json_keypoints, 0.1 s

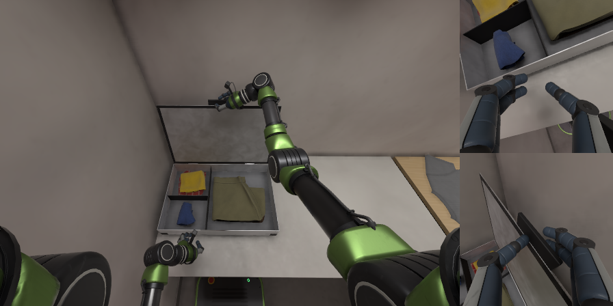R 810 50 499, 56 65 -51, 81 -55 20, 22, tips 0 -20 146, 12 19 147, -12 19 147. L 277 168 143, 50 0 -86, -40 -88 -24, 28, tips 0 23 145, 12 -22 147, -12 -22 147. Base. Head 0 52. Camera 109 1 1003, 62 0 -79, 0 -100 0
{"right": {"points": [742.7, -27.6, 560.3, 793.3, 61.6, 494.6, 827.4, 38.7, 503.2], "thumb": [0.0, -20.2, 146.0], "index": [11.5, 19.0, 146.7], "middle": [-11.5, 18.9, 146.7]}, "left": {"points": [216.4, 167.5, 246.3, 267.2, 146.6, 136.9, 286.8, 189.2, 148.5], "thumb": [0.0, 23.3, 145.4], "index": [11.5, -22.0, 146.6], "middle": [-11.5, -22.1, 146.5]}, "base": [0.0, 0.0, 0.000], "head": [0.002, 0.906]}

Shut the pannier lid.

{"right": {"points": [742.1, -27.5, 562.7, 794.4, 60.2, 497.1, 824.0, 40.3, 504.3], "thumb": [0.0, -15.2, 144.0], "index": [11.5, 17.0, 145.7], "middle": [-11.5, 17.0, 145.7]}, "left": {"points": [216.5, 167.4, 246.3, 267.3, 146.6, 136.9, 286.8, 189.1, 148.5], "thumb": [0.0, 23.3, 145.3], "index": [11.5, -21.9, 146.7], "middle": [-11.5, -22.0, 146.6]}, "base": [0.1, 0.0, 0.000]}
